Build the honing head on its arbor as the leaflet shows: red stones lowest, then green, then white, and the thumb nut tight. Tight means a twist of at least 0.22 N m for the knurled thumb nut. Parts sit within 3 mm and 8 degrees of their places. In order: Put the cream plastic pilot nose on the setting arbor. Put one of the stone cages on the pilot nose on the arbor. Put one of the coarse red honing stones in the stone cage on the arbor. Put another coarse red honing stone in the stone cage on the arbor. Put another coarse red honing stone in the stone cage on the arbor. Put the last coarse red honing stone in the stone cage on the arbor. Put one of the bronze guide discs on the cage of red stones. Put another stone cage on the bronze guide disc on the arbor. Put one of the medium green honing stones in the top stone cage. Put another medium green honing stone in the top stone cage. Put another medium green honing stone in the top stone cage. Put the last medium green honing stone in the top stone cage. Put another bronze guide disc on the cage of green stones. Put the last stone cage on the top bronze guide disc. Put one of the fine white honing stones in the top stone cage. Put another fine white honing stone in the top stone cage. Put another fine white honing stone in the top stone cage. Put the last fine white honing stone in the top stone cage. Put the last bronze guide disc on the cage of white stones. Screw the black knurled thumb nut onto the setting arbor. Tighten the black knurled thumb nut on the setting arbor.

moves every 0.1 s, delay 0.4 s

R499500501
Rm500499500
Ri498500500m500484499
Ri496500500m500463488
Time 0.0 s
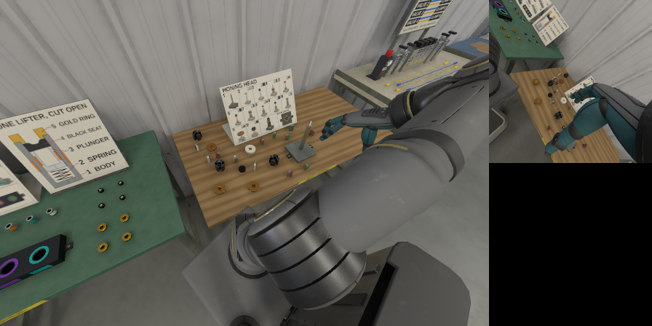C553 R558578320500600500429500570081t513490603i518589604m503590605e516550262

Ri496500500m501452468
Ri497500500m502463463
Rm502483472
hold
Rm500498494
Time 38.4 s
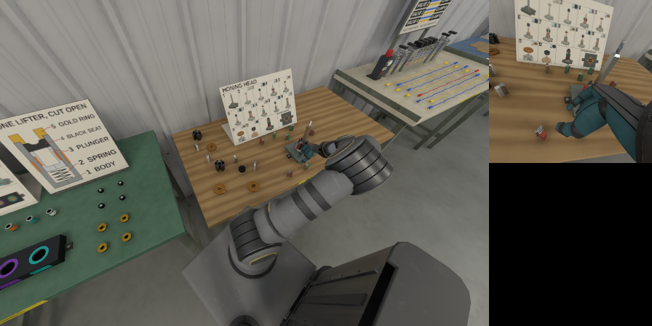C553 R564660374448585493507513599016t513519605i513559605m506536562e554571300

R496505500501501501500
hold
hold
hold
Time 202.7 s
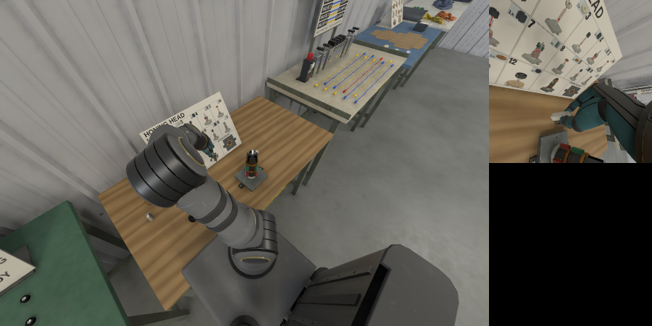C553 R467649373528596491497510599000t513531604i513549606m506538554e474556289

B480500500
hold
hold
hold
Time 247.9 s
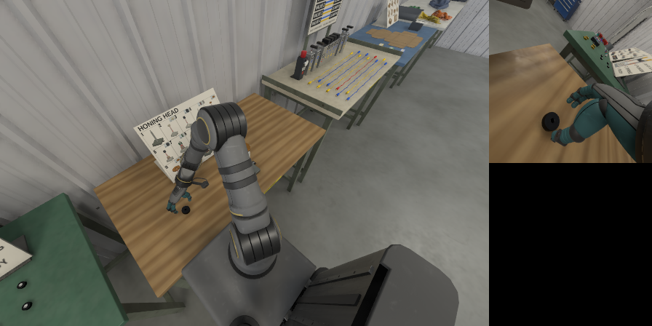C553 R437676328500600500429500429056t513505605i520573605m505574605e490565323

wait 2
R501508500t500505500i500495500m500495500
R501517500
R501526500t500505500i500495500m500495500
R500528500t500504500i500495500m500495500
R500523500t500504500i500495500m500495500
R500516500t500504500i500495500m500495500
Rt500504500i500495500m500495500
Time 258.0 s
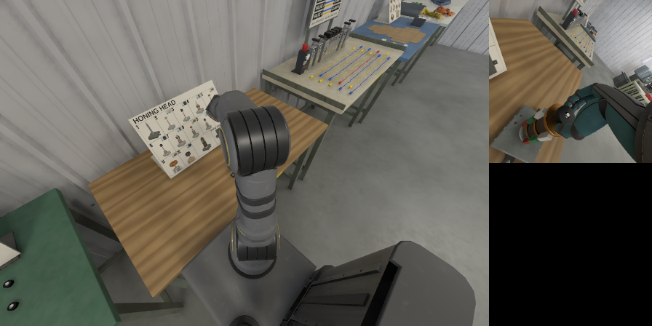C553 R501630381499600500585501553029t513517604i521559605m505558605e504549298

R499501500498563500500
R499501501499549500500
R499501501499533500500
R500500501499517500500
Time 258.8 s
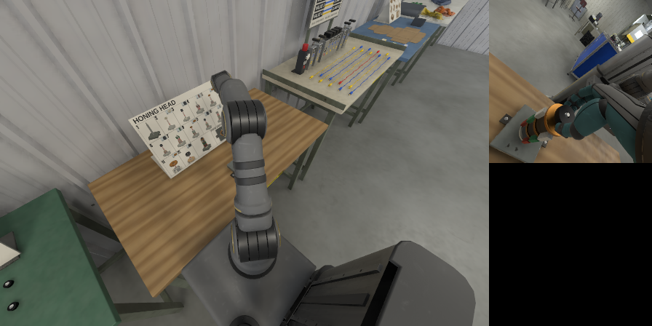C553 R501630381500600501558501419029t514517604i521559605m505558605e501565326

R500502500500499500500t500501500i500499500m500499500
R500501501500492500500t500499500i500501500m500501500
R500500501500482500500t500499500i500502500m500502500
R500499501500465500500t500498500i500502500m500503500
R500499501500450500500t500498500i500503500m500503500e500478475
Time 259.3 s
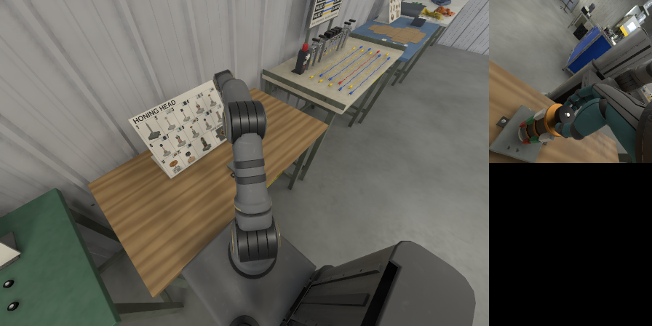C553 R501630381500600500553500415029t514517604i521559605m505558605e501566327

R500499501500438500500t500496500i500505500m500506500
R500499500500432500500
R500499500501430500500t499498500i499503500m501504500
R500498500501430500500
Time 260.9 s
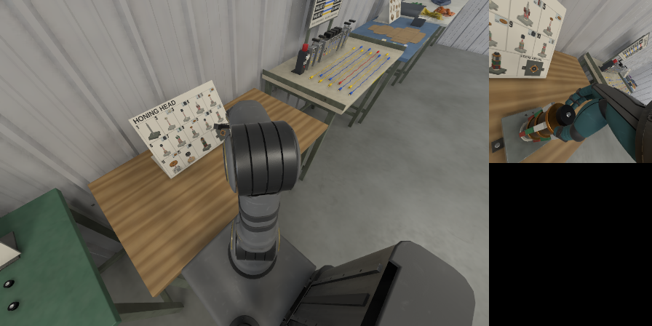C553 R500630381500600499517501598042t513512604i520566605m506567605e507547286

R498499501500459500500
R498499501501448500500
R499499501501437501500
R499500501501431501500e512516550
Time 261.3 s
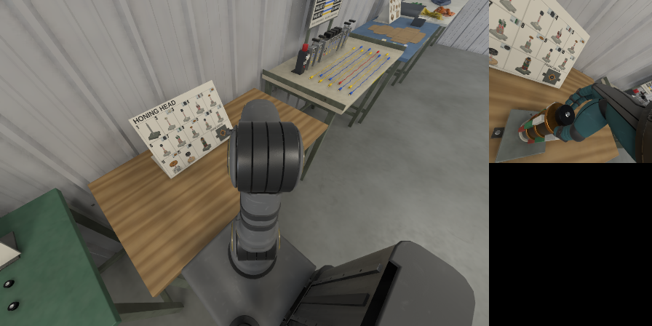C553 R501630381500600500478500598042t513512604i520566605m506567605e508547287

R500500501500429501500
R499500500500429500500
R500500499499429500500
R499501499499429500500
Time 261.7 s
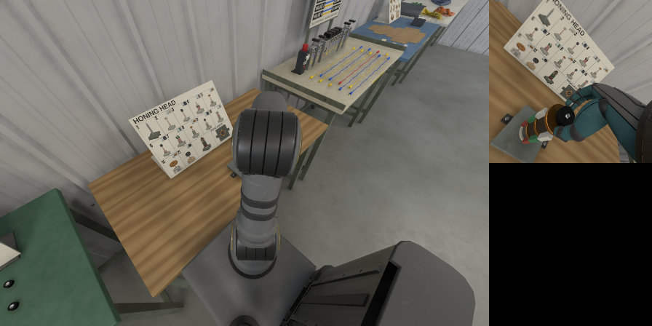C553 R500630381500600500429500570042t513512604i520566605m506567605e509548296

R500501499499430500500
R500501500500432500500
R500500499500441499500
R500500500500454499500
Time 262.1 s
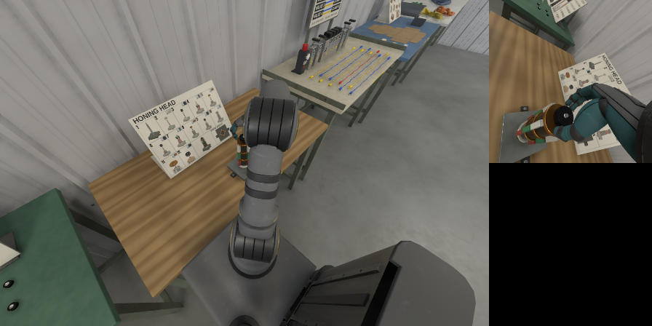C553 R500630381500600501400500492042t513512604i520566605m506567605e513556314

R500500500500470499500
R500500500500485499500
R500500500500494499500
hold
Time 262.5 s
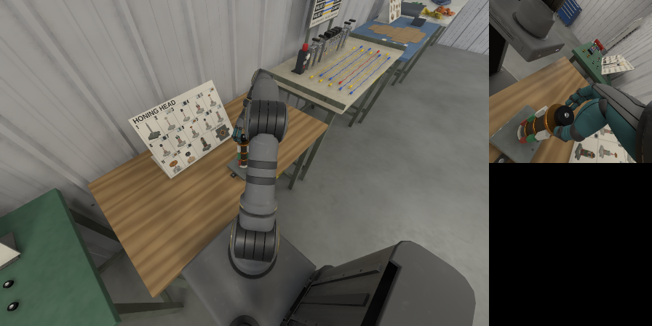C553 R500630381499600500437500423042t513512604i520566605m506567605e512566327

hold
Rt500503500i500498500m500498500
R499501500t500506500i500495500m500495500
hold
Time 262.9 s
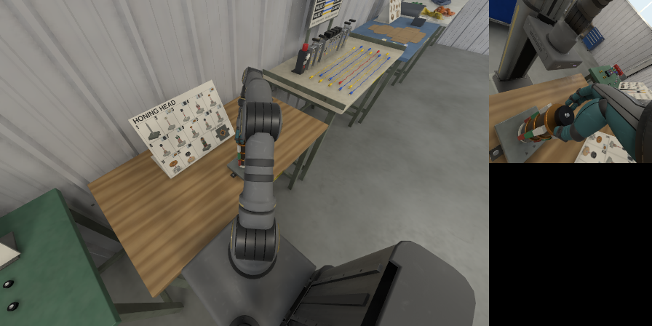C553 R500630381500600500459500409042t513512604i520566605m506567605e510569329

R500500500t500505500i500495500m500495500
R500499500t500499500i500495500m500495500
R500499500500502500500i500495500m500495500
R499499500500509500500t500501500i500499500m500499500
R500499500500519500500t500508499i500498499m500499499
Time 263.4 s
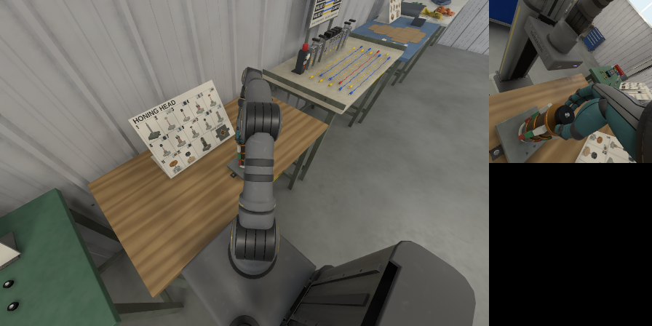C553 R500630381500600500460500408034t513516604i520562605m506563605e510569329

R500499501500535500500t501512498i499495498m500496498
R500500501500550500500t501514497i499493498m500494498
R499500500500561500500t503513497
R499499500500567501500t503513498i499492499m499494499
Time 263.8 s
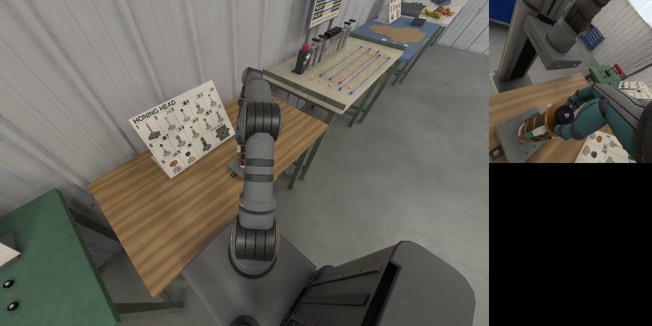C553 R500630381500600500457500410032t513515605i520560606m506559606e510568329

R499499500500570501500
R500499500500571501500i499493499
R500499500500571500500t503515497
R500500500500571500500
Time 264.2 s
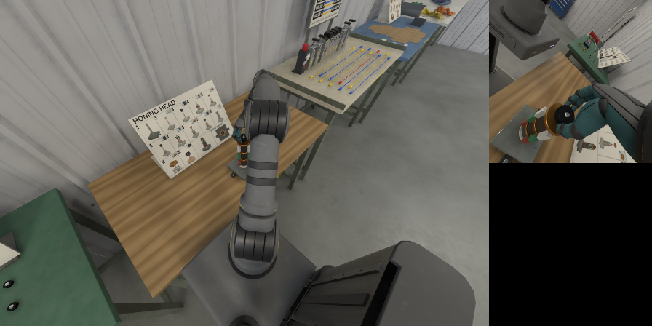C553 R500630381501600500418501443029t511518604i520559605m506559605e513563323

R500500500500571500500
R500500500500569500500
R500500500500558500500
R499500500500547500500
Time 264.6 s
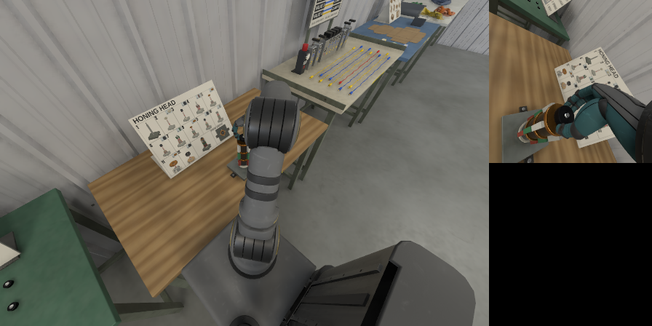C553 R500630381500600500403500523029t512517604i520559605m505558605e512553308

R499500500500538500500
R499500500500535499500
R499500500500534499500
R498500500500533499500
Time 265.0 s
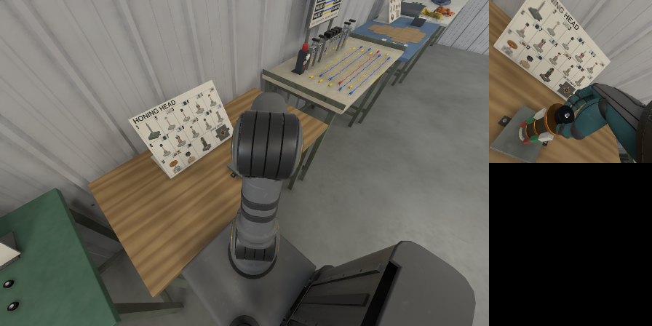C553 R501630381500600499450501587029t511517604i520559605m505558605e509547292

R498500500501533500500
R499500500500534499500
R499500500500541499500
R499500500500551499500t505513497i499492498m500494498
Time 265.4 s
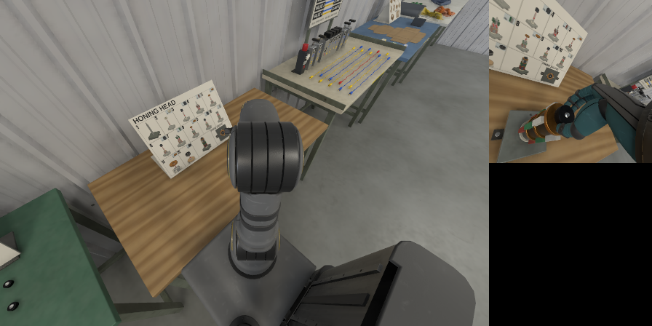C553 R501630381499600499493501600029t512518604i520559606m505558605e507547286

R499500501500560499500
R499500501500566498500
R499500501500569498500
R499500501500571498500
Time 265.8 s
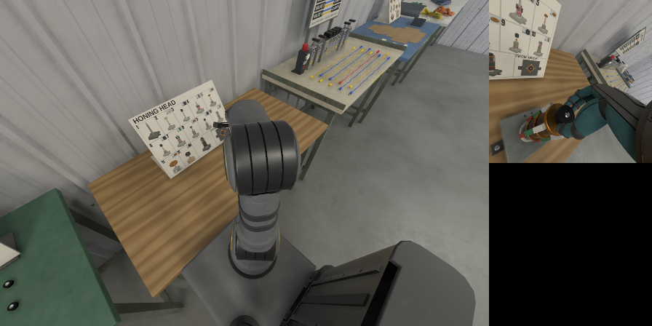C553 R501630381499600499534501594029t511518604i520560606m505559605e506547287

R499500501499571499500e491525555
R499500501499571499500
R499500501499570500500
R499500501499567499500
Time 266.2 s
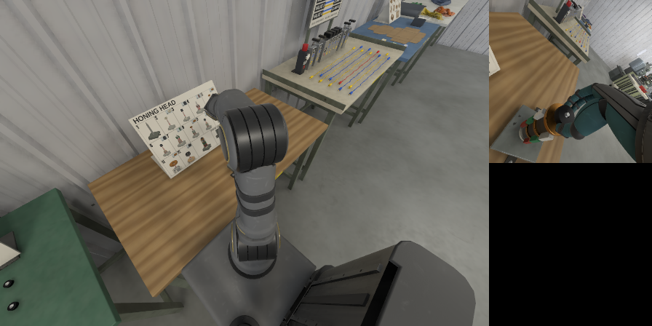C553 R501630381499600500589501546029t513517604i520559605m505558605e504549300

R499500501499558500500
R499500501499544500500
R500499501499529500500
Re505507507
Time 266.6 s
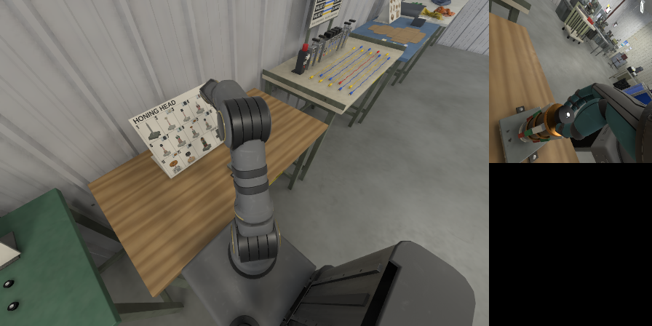C553 R501630381499600501593501463029t512517604i520559605m505558605e501558318

hold
R500500500
hold
hold
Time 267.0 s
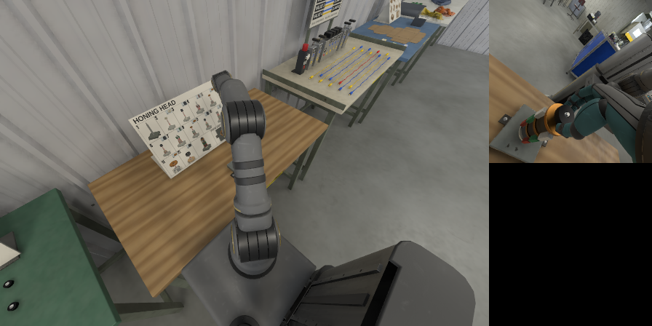C553 R501630381499600500557501418029t513518604i520560605m505558605e501566326

Rt501507499i499496499m500497499
R500500501500499500500t499500500i500499500m500500501
R500500501500492500500t500499500i500501500m500501500
R500500501500482500500t500499500i500502500m500502500
R500500500500465500500t501498500i500502500m500502500
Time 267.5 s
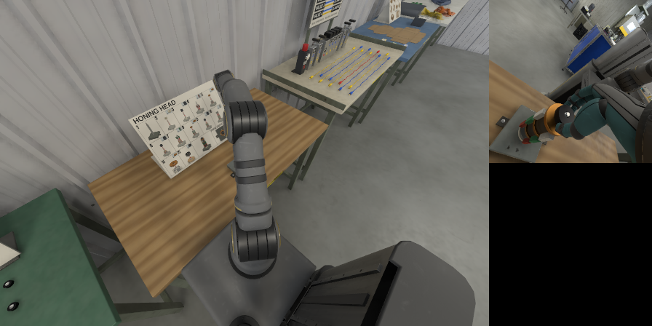C553 R501630380500600500553500415029t513518604i520560605m505558605e502566327

R501499500501450500500t500497500i500503500m500503500
R501499500501438500500t500495500i500505500m500507500
R500498501501432500500i500504500
R500499501500430499500t500498500m501504500
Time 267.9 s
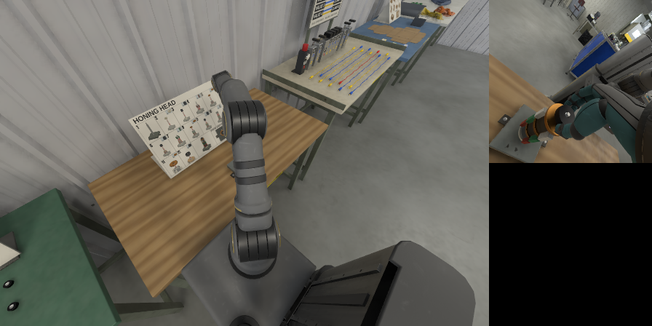C553 R501631381500600500563500423033t513516604i520562605m505560605e501566326

R500499501500430499500
R500499500500430500500
R499499500500430500500
R499499500501432500500
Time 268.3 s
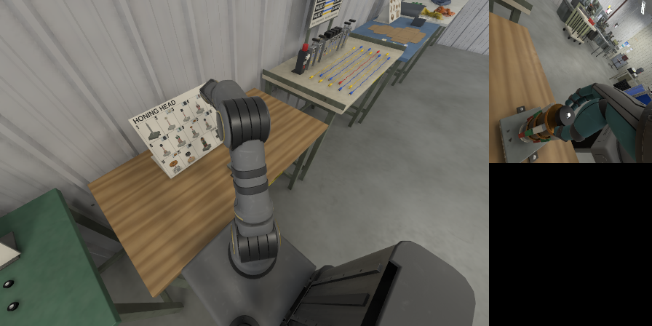C553 R501630381499600500599501485042t513512604i520566605m505567606e501557316

R499500500501436500500
R500500500500445501500
R501499501500455501500
R501499502500463501500
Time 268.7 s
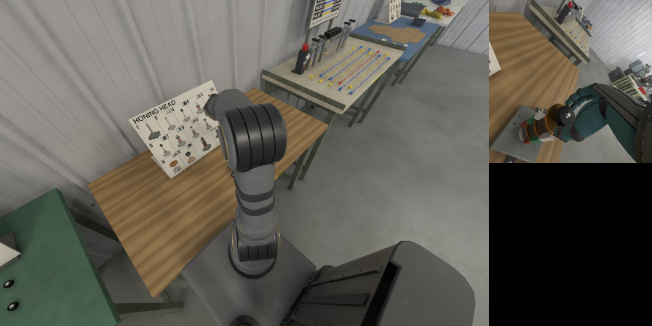C553 R501630381500600499577501564043t513511604i520566605m506567606e504549298

R500499502501466501500
R500500502501466500500
R500499502501466500500
R500499502500466500500
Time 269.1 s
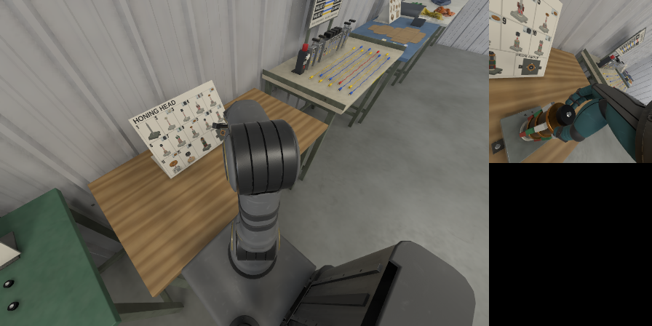C553 R500631381500600499523501597043t513511604i520566605m506567606e506547287

R499499501500465500500
R499499501500459501500
R499500501500448501500
R499500502501437501500
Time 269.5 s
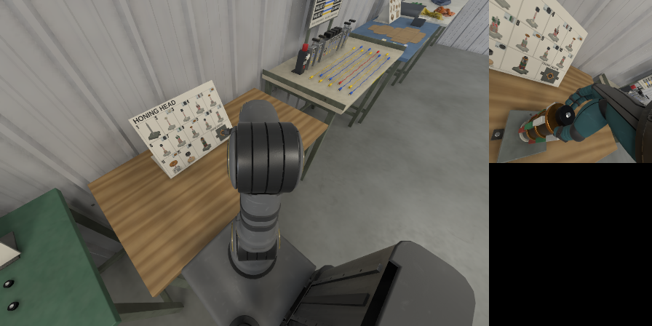C553 R501630381500600500483501599043t513511604i520566605m506567606e508547287

R499500501501431501500e512515549
R499500501501429501500
R499500500500429500500
R500500499500429500500
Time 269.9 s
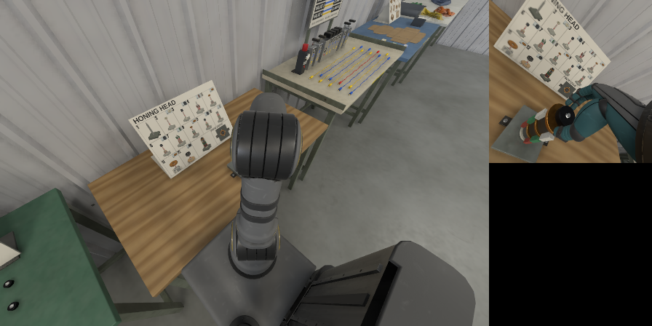C553 R501630381500600499436501577043t513511604i520566605m506567606e509548293

R500501499499429500500
R500501499499430500500
R500501499499433499500
R500500499500441499500
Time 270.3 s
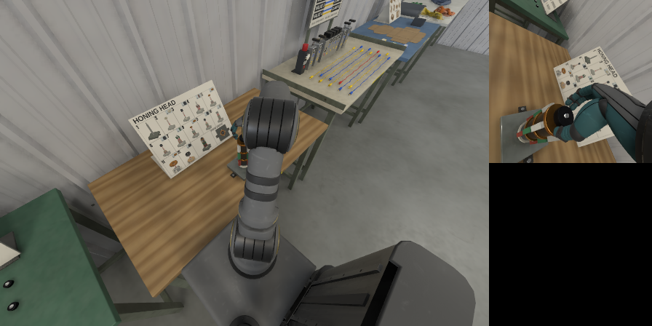C553 R500630381500600501400500503043t513511604i520566605m506567606e512554310

R500500500500454499500
R499500500500470500500
R500500500500485499500
R500500500500494499500
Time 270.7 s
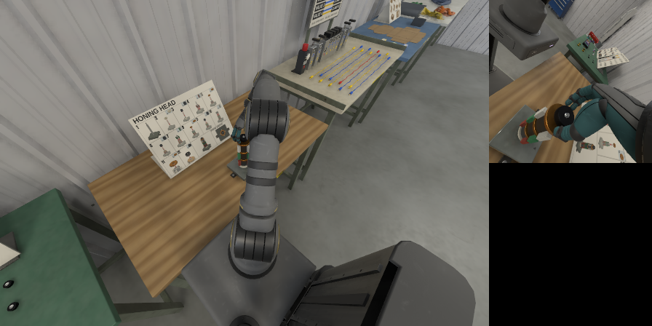C553 R500630381499600500430500429043t513511604i520566605m506567606e513564325

hold
hold
Rt500503500i500498500m500497500
R499500500t500506500i500495500m500495500
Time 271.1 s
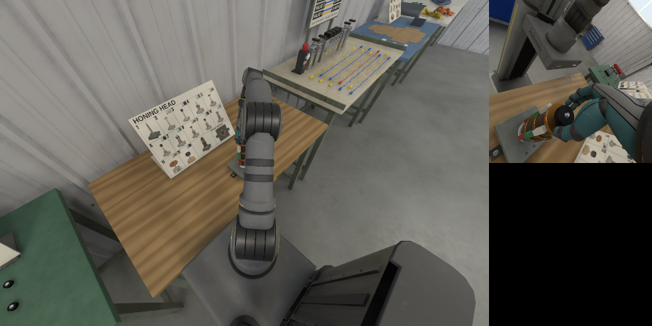C553 R500630381499600500459500409043t513511604i520566605m506567606e510568329

Rm500495500
Rt500505500i500495500m500494500
Rt500499500i500495500m500494500
R500499500500502500500t500499500i500495500m500494500
R500499500500509500500i500499500m500497500
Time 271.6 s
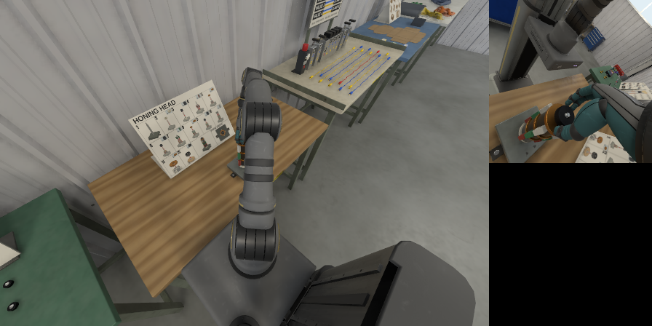C553 R500630381500600500460500409039t513514604i520565605m506565606e510569329

R500499501500519500500t500507499i499498499m500498499
R500500501500535500500t501512498i499495499m499496498
R500500501500549500500t501515497i499493498m499493497
R500499501500561500500t502509499i499495499m500495498
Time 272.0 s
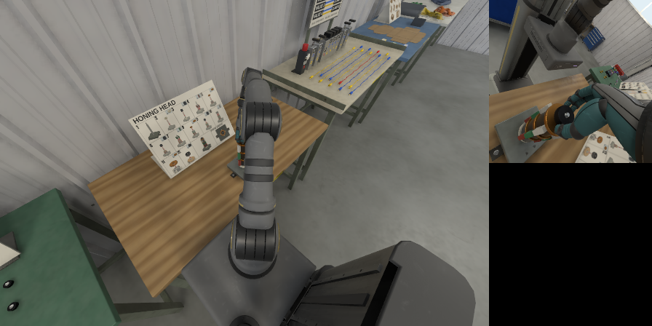C553 R500630381500600500459500409032t513515605i521560606m506559606e510569329

R500499501500567501500t502509499
R500499501500570501500t502511498i499495499m500495498
R500499500500571501500t502513498i499494499m499494498
R500499500500571500500t502514497
